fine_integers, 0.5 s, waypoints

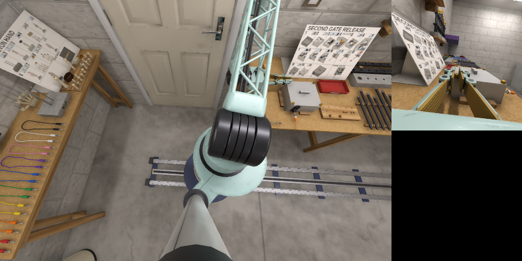R 51 -675 915, -75 -67 0, -67 75 -1, 12. Base. Head -45 69. Camera 20 170 1627, 26 -26 -93, -71 -71 0
5054,-67511,91473,5644,-14927,5748,1194,0,0,0,-7869,11988

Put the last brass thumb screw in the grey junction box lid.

5117,-67582,91478,5645,-14956,5758,2623,-1,-2,1,-7869,11986
